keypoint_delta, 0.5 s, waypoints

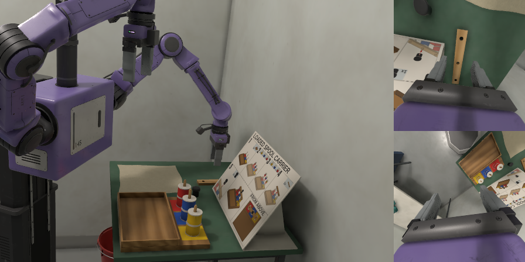R -130 214 1038, 0 100 0, 29 0 96, 94. L 147 656 1575, -1 100 -1, -20 1 98, 58. Base. Camera 1569, 3 32 95, 99 -10 0

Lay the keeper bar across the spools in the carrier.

R500500500500500500500500500 L531562517498499501506500502 B500500500
